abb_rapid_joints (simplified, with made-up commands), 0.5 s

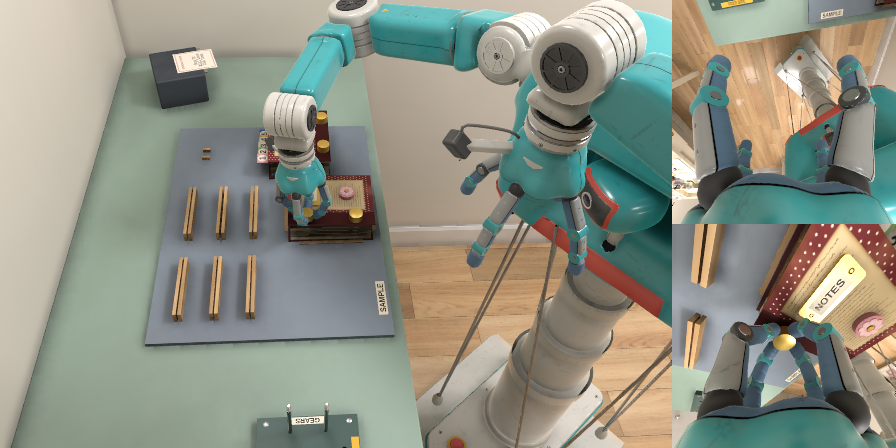R joints 12 75 -16 116 82 -91 -96, 338 -424 74, -5 10 -99, -63 77 11, 19, tips 0 -15 122, 15 0 122, 0 17 123, -17 0 123. L joints 118 25 -65 83 -64 102 -1, 352 -35 397, 0 0 -100, 0 -100 0, 126, tips 0 73 123, 73 0 123, 0 -73 123, -73 0 123. Torso joints 444. Base. Camera 797 151 883, -45 -48 -75, -76 65 3
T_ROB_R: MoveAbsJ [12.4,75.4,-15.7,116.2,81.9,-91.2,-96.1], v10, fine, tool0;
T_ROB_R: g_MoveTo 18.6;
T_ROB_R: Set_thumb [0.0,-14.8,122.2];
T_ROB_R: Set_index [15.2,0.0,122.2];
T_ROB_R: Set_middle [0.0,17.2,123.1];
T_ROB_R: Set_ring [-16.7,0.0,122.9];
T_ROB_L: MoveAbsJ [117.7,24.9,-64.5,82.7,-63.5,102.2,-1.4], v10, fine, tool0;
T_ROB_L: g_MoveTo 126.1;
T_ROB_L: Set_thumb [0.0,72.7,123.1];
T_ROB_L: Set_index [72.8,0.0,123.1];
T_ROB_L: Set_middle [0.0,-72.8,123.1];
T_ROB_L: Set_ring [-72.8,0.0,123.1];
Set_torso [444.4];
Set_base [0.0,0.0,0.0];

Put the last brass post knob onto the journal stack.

T_ROB_R: MoveAbsJ [10.9,73.2,-13.1,116.0,81.0,-93.9,-31.4], v30, fine, tool0;
T_ROB_R: g_MoveTo 3.6;
T_ROB_R: Set_thumb [0.0,-4.8,117.2];
T_ROB_R: Set_index [-0.5,0.0,114.0];
T_ROB_R: Set_middle [0.0,0.3,113.1];
T_ROB_R: Set_ring [0.7,0.0,113.6];
T_ROB_L: MoveAbsJ [117.7,24.8,-64.6,82.7,-63.5,102.2,-1.3], v10, fine, tool0;
